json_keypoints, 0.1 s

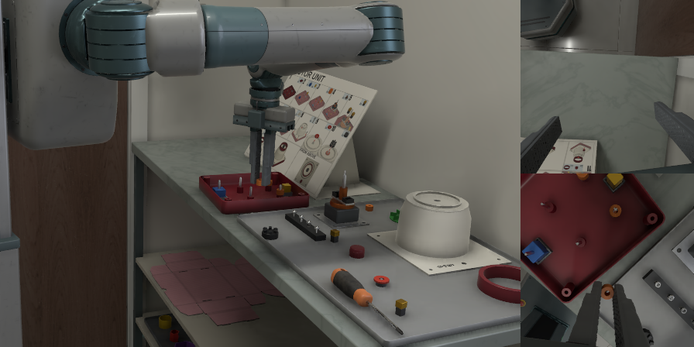R 502 -45 86, 0 -1 -100, 42 -91 0, 16. L 595 447 266, 0 0 -100, 0 100 0, 128. Base. Camera -430 -1273 554, 58 76 -28, 81 -59 5
{"right": {"points": [502.5, -43.9, 206.1, 494.3, -28.4, 86.0, 509.6, -61.1, 86.2]}, "left": {"points": [595.6, 446.9, 386.3, 595.3, 520.7, 266.2, 595.4, 372.7, 266.5]}, "base": [0.0, 0.0, 0.000]}

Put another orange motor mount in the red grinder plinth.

{"right": {"points": [523.9, 27.3, 206.2, 515.6, 40.6, 86.1, 533.8, 13.1, 86.3]}, "left": {"points": [595.5, 446.8, 386.5, 595.3, 520.6, 266.4, 595.4, 372.6, 266.6]}, "base": [-0.1, -0.1, 0.000]}
